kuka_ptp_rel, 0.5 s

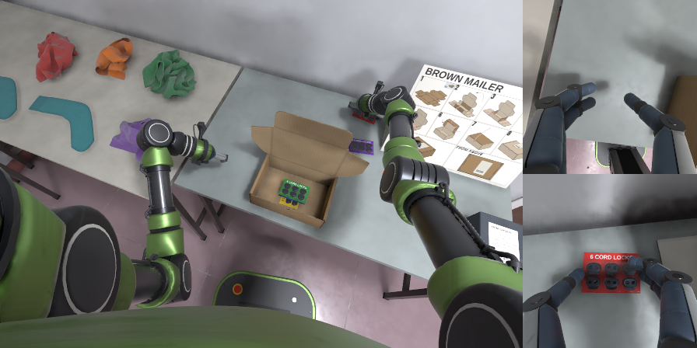R joints 8 45 34 42 -53 65, 833 -279 803, 51 -20 -84, -25 -97 7, 69, tips 0 -45 145, 12 33 146, -12 49 147. L joints 19 -1 112 54 -105 80, 502 239 846, 34 -15 -93, -5 -99 14, 39, tips 0 29 145, 12 -28 147, -12 -27 146. Torso joints 588. Base. Camera 98 11 1574, 46 8 -89, 17 -99 0

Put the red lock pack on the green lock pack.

R: PTP_REL {A1 3.09, A2 -7.44, A3 30.10, A4 3.41, A5 -24.57, A6 19.20}
R: GRIP(54.7)
R: SET_thumb({thumb_x 0.0, thumb_y -1.9, thumb_z 0.8})
R: SET_index({index_x 0.0, index_y 1.3, index_z 1.0})
R: SET_middle({middle_x 0.0, middle_y 2.5, middle_z 0.0})
L: PTP_REL {A1 -0.01, A2 0.01, A3 -0.05, A4 -0.01, A5 0.02, A6 -0.01}
